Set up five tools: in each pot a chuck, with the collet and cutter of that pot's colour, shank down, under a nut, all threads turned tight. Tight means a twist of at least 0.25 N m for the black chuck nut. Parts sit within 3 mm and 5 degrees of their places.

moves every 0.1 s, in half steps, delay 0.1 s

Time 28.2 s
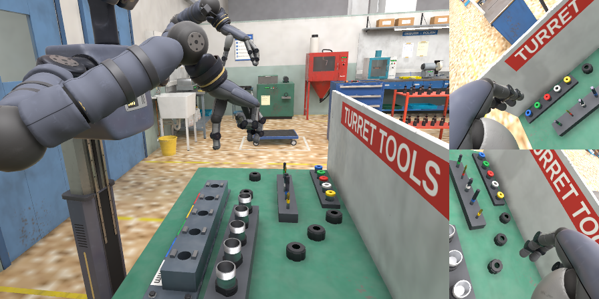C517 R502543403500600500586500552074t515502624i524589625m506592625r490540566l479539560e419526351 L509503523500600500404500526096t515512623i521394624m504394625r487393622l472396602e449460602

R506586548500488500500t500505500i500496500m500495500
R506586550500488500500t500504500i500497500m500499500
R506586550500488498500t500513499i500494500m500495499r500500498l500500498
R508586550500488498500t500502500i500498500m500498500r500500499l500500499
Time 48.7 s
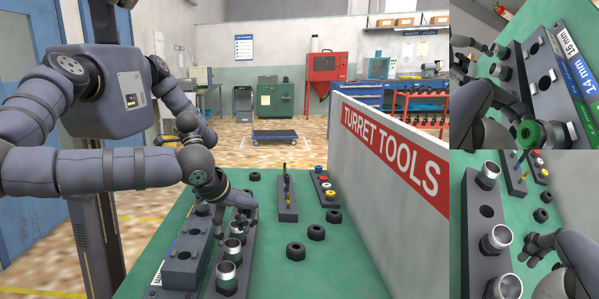C517 R499592391500600500571500570056t515511625i524582625m506582625r490540565l479539559e408536352 L478593444526597501492501600023t515477624i523438625m506440625r490457556l478458551e476576541

hold
hold
R500510500t500505500i500495500m500495500 Lt501490498i499506498m500503499
R500520500 L502506502t500499500i500500501m500501500
R502530500t500505500i500495500 L502504502t500501500i500498500m500498500
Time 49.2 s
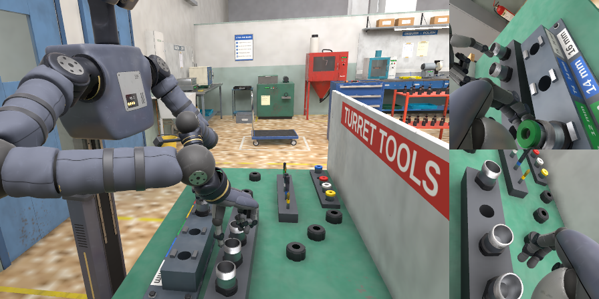C517 R499593391500600500571500570054t515512625i524581625m506581625r490540565l479539559e408537352 L478593444526597501492501600024t515477624i523438625m507440625r490457556l478458551e476576541

R502532500t500504500i500495500m500495500 L502502502t500502500i500497500m500497500
R500526500t500504500i500495500 L502500502t500502500i500495500m500496500
R500516500t500504500i500495500m500496500 L502494502t500506499i500489500m500488500r500501502l500501501
Rt500499500i500495500m500496500 L504482502500498498500t500512500i500482500m500481500r500503503l501503503
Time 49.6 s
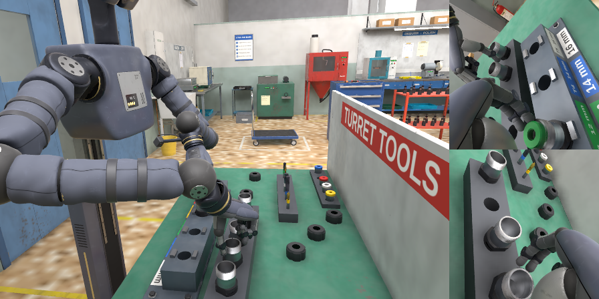C517 R499599391500600500571500570042t515517625i524574625m506574625r490540565l479539559e408539353 L478593445525597502492500600030t515480624i523434625m507437625r490457556l478458551e476576541

Rt500499500i500495500m500496500 L510472502500494500500t500508500r500501505l501502505
Ri500495500m500496500 L526478504500488500500t500503500i501492500m500490500r500501503
Ri500495500m500496500 L542494506500480500500r500499505l500500502
Ri500499500m500496501 L560506509500472500500r500501505l500499503
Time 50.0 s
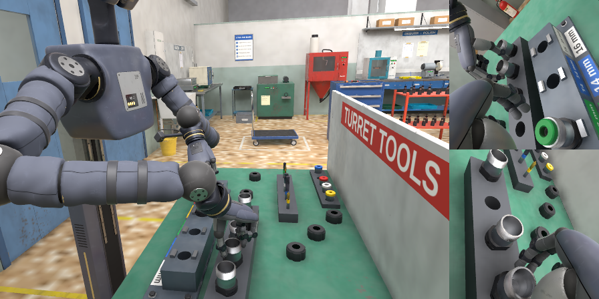C517 R499600391500600500571500570037t515517625i524569626m506570625r490540565l479539559e408539353 L481589445526597503488500599057t515490624i523417625m507419625r490459560l479461555e477575539

Rm500496501 L570510511500466500500r500501505e506496504
Rm500495500 L576510511500462500500l500500503
Rt500507499i499496499m500497499 L576510511500462500500
R500490498t501517497i499491498m500494497r500501498l500500498 L570508509498468504500
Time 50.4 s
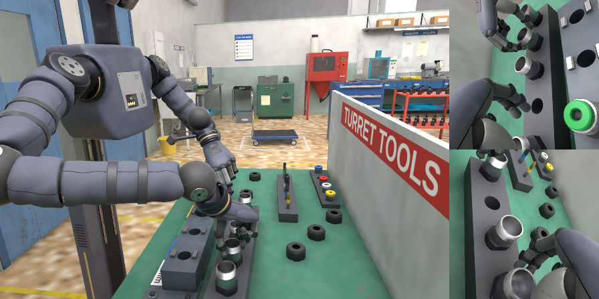C517 R499600391500600500571500570036t515516625i524568626m506566626r490540565l479539559e408540353 L495590447524597509464500593056t515489624i524418625m507418625r490460566l478460558e478575539

R500474498t501525495i499488497m499491496r500500497l501500497 L562508509494472510500
R500448500t501521495i499490497r500500497e500474490 L546504508490480516500l501500501
R500426502t501523495i498488497m499490496r500500497l501501497 L528502508486488520500
R498414504t502525494i498487496m500488495r500500497 L514500508484494522500
